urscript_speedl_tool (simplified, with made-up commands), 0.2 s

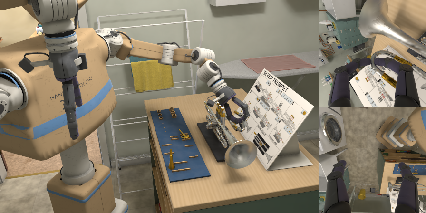R -199 304 596, 0 100 0, -17 0 99, 126, tips 0 -74 146, 0 74 147. L 281 579 1006, 50 68 -54, -33 73 60, 6, tips 0 11 129, 0 -11 130. Base. Camera 784, -3 44 90, 100 6 0

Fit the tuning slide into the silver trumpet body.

right: speedl(in_tool([0.000, 0.000, 0.000, 0.00, 0.00, 0.00]), a=5)
right: rq_move(0)
right: set_thumb([0.000, 0.000, 0.000])
right: set_index([0.000, 0.000, 0.000])
left: speedl(in_tool([0.001, 0.049, 0.093, -0.02, 0.21, 0.65]), a=5)
left: rq_move(255)
left: set_thumb([0.000, 0.000, 0.000])
left: set_index([0.000, 0.000, 0.000])
set_base([0.000, 0.000, 0.00])
